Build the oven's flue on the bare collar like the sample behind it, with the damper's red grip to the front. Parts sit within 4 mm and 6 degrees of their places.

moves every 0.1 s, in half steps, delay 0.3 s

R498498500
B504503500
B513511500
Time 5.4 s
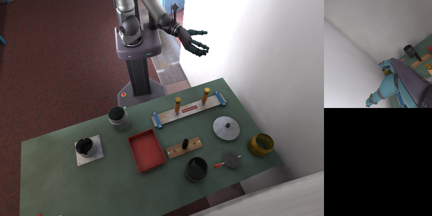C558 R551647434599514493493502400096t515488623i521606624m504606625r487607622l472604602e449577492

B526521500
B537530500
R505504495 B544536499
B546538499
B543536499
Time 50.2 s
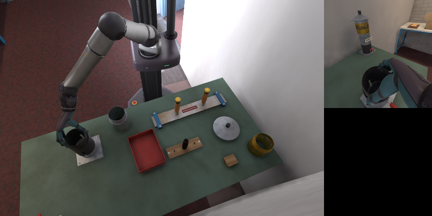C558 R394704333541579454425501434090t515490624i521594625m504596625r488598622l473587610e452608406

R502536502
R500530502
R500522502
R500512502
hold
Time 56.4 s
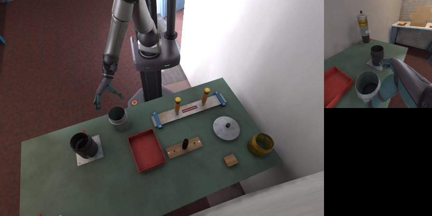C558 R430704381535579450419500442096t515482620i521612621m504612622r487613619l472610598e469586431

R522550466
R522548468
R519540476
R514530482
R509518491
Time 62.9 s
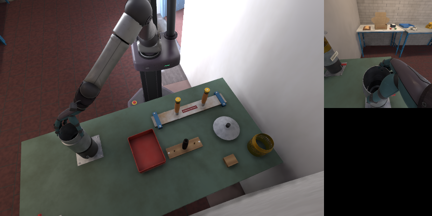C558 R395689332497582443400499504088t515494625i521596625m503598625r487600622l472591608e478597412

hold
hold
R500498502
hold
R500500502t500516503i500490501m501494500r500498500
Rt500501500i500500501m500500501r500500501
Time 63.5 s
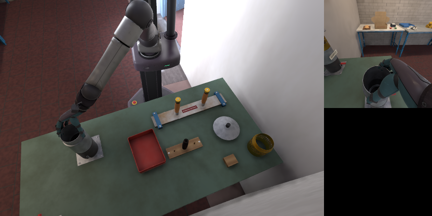C558 R395691333497582443400499504089t515493624i521596625m504598626r487600622l472591608e478598410

Rt500498499i500502500m500502500r500502500l500501500
Rt499496498i499504500m500504500r500503500l500504499
Rt499490495i500512497m500513496r500512496l500511495
Rt498488494i500517494m500513496l500518490
Rt500493497i500511496m500509497
Rt501499500i500503498l500507495
Rl500502499
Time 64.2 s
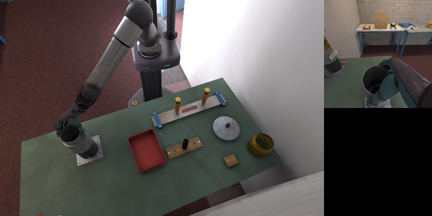C558 R395691333497582443400499504096t515485621i521606623m503607624r487608620l472599605e478599410

hold
Rm501500500
hold
R502492504
R501486510
R502474518
R501464526
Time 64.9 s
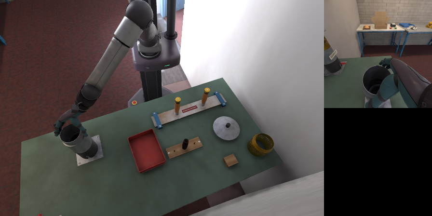C558 R395691333497582443400499504096t515482620i521612620m504612622r487613618l472610598e478599410

R502452534
R501446540
R501444540
R502448536
R503460527
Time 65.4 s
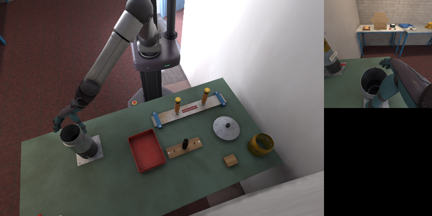C558 R395685337497582443400499504096t515482620i521612620m504612622r487613618l472610598e479593417

R502476516
R501490508
hold
hold
R518490502500496500500
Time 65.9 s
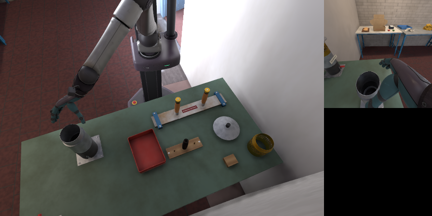C558 R396677342497582443400499504096t515482620i521612620m504612622r487613618l472610598e479588424

R540482501500492500500
R572480501500486498500
R595484501500482498500
R615494502498478498500
R629502500498476500500
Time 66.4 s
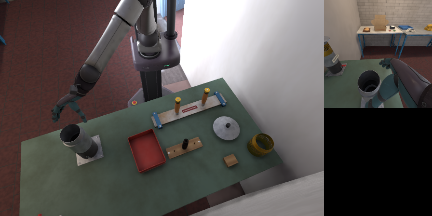C558 R399675342498582443400499502096t515482620i521612620m504612622r487613618l472610598e479587426

R635508498498476498500
R639514499498474498500
R639516499498474498500
R639518501498474498500
R639518499498474498500
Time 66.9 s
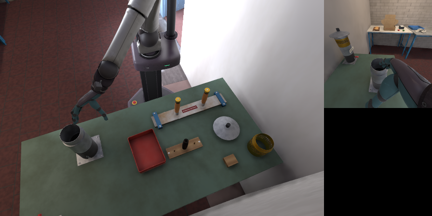C558 R424675342508582443401500486096t515482620i521612620m504612622r487613618l472610598e489584435

R639518499498474498500
R637520499498474498500
R637520499498474498500
R637522499498474498500
R637522499498474498500
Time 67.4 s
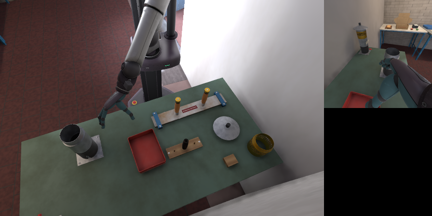C558 R453679341519581444405501468096t515482620i521612620m504612622r487613618l472610598e502584441

R637522499498474498500
R637522499500474498500
R637522499500474498500
R637522499498474498500
R637522499498474498500
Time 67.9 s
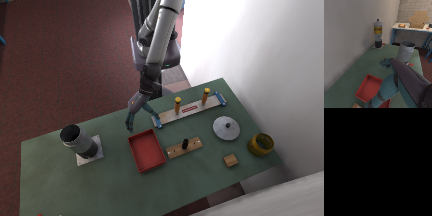C558 R482683341530580448412501452096t515482620i521612620m504612622r487613618l472610598e514587446

R639522499498474498500
R637520499498474498500
R637520499498474498500
R635520498498474498500
R635522498498474498500
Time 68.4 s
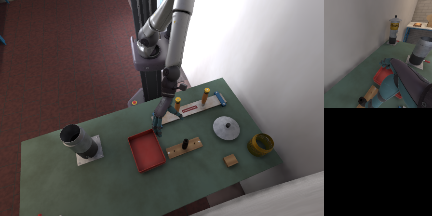C558 R513689340540579454424501436096t515482620i521612620m504612622r487613618l472610598e525592450

R637522497498474498500
R637522497498476498500
R637522497498476498500
R637522499498474498500
R637522499498474498500
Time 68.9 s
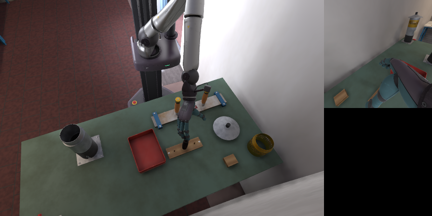C558 R542693339549578461436501423096t515482620i521612620m504612622r487613618l472610598e533598450

R635524498498474498500
R635524496498474498500
R635524496498474498500
R635526496498474498500
R635528496498474498500
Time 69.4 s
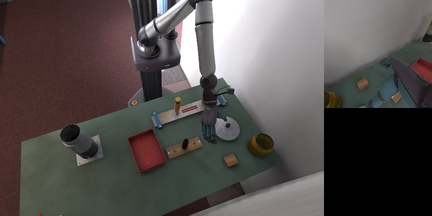C558 R568698339555578469450501414096t515482620i521612620m504612622r487613618l472610598e539604449

R635530498498476498500
R631532498498476498500e522550454
R619536498498478498500
R605538497498478498500
R585540496498482498500
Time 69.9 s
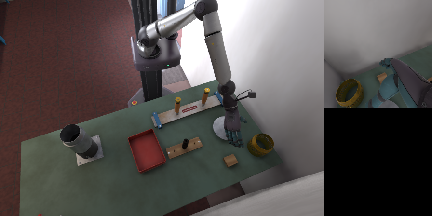C558 R597704338560577479466501406096t515482620i521612620m504612622r487613618l472610598e545612442

R561536499498486498500
R534524500
hold
R504502502500498498500
R498498502
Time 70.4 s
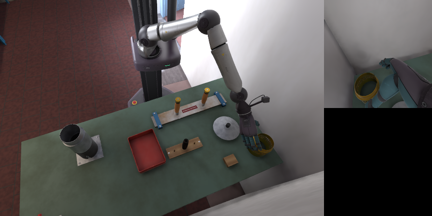C558 R616712338563576487479500402096t515482620i521612620m504612622r487613618l472610598e549624433

hold
R498498502500500500500
R504504500
R512516497
R525530495
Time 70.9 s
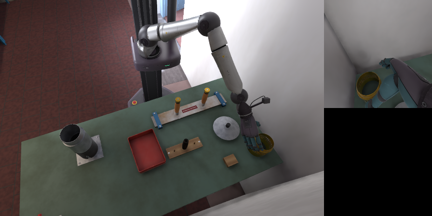C558 R617713338564576487480500402096t515482620i521612620m504612622r487613618l472610598e549624433

R533542494
R537548494
R537546492
R531540494
R525532495
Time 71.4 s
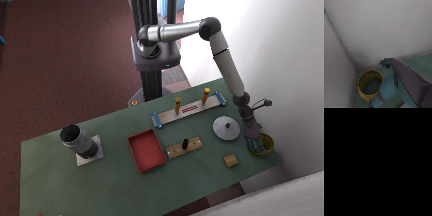C558 R621718337564576487480500402096t515482620i521612620m504612622r487613618l472610598e550629431

R516520498
hold
R502502500
hold
Rt500511504i500490505m500487503r500488503l500491506
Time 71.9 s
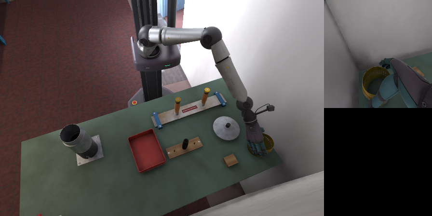C558 R628726335564576487480501402096t515482620i521612620m504612622r487613618l472610598e553639429

Rt500512504i500489505
Rt500510504i500488504l500489507
Rt500505502i500491501m500498501r500492501l501493504
Rt500491497i500494500l500497502
Rt500499499i500498500m500496500r500494500l500497501
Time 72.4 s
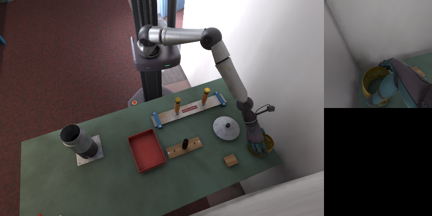C558 R628726335564576487480500402096t515491623i521603625m504602625r487602621l472603603e554640429

Rt500514502i500493502m500492500r500498500l500498501
Rt500530504i500486502m500489500r500496501l500499500
Rt500531503i499484501m500489500r501494501l500498501
Rt500530503i499480499m500483499l500496502
Rt500532503l500496502
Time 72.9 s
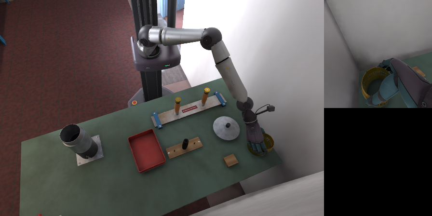C558 R628726335564576487480500402091t516491623i521595626m504600625r487597621l472596606e554640429

Rm500484500
Rt500533504i500484500m500486500
Rt499531504i500485500
Rt498532504r500495500
Rt498534503i499483500
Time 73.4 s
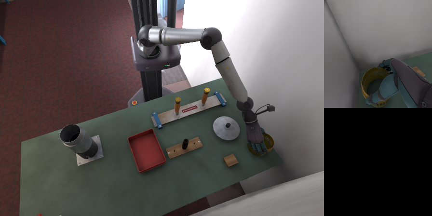C558 R628726335564576487480500402090t516491624i521593625m504598625r487596622l473589609e554640429

R498496502498500500500t497535503i498482500m501485500r501495500
R496478502498502500500
R494454503498506500500r502494501
R488422503498512500500
R477400503500514500500
R459386503500518500500
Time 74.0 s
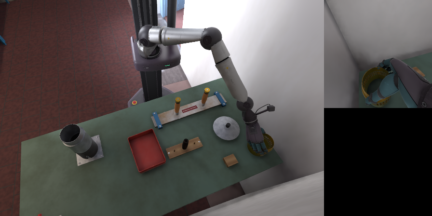C558 R628725335564576487480500402090t517491624i522593625m504599625r486596621l473588609e554639429

R441380505500520500500
R421384504500522500500t499534503r502495500
R405392503500522500500
R391406503500522500500
R383416502500522500500
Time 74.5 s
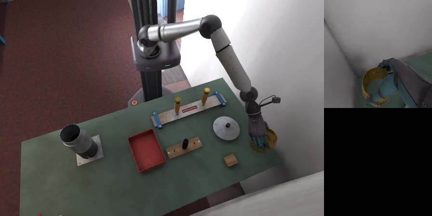C558 R622707335562576480470500405090t515491624i522593625m504599625r487596622l473588609e550626434

R375428503500522500500e453428537
R371436502500522500500e451434534
R367444502500522500500e452442532
R365450502500522500500e456448533
R363456501500522500500e458454529
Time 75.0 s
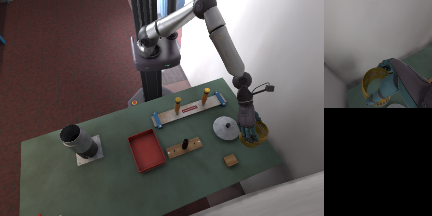C558 R598687335558576470454500411090t515491624i522593625m504599625r487596621l473588609e540606445

R361462501500522500500e458458527
R361466501500522500500t500533503i498482500r501494501e459462525
R359470501500522500500e459466521
R359472501500522500500e461468519
R359474501500522500500e462472517
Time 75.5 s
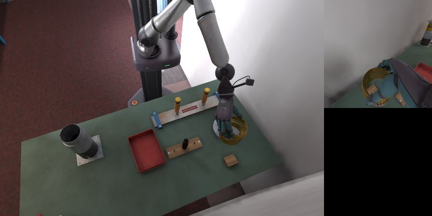C558 R571678335553576461441500420090t515491624i522593625m504599625r487596621l473588609e531596451

R359474501500522500500e462474514
R359476501500522500500e460476511
R359476501500522500500e461476507
R357476501500522502500e459478505
R357476501500522502500e459478503
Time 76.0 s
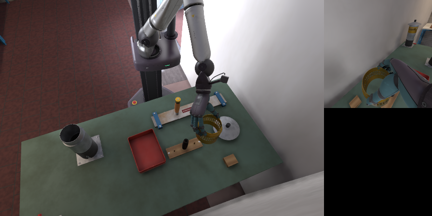C558 R542672334546576454429500430090t515491624i522593625m504599625r487596622l473588609e522590455

R359476501500522500500e458480501
R359476501500522500500e458482499
R359476501500524500500t501533504i497481501m502484500r502495500e458482495
R359476501498524500500e457484493
R359476503500524500500e457484491
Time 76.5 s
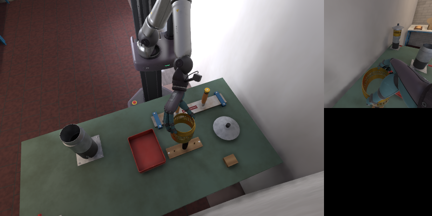C558 R516668334539576448420500440090t515491624i522593625m504599625r487596622l473588609e516586455

R359476503500522500500e455486490
R359476501500522500500i500479500m499491500r501494500e455488487
R357476501500522500500e456490485
R359476501498522500500e456492483
R359476501498522500500
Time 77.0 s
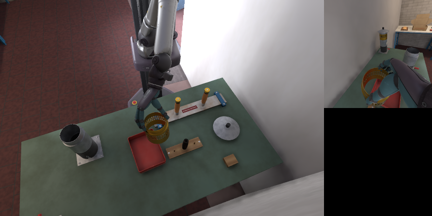C558 R485663334529576442411500455088t515491624i519594626m506594625r488596622l473588609e505582453

R359476501498522500500
R359478501500522500500
R359480501500522500500
R359482501500522500500
R359482501500522500500
